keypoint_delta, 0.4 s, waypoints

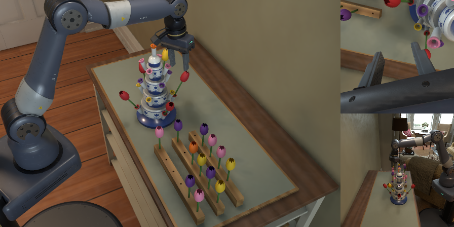R 31 755 1015, 9 99 -4, -81 10 58, 46. Base. Camera 1075, 0 70 71, 100 0 0

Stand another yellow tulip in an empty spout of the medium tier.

R546545358490503508485497502 B500500500
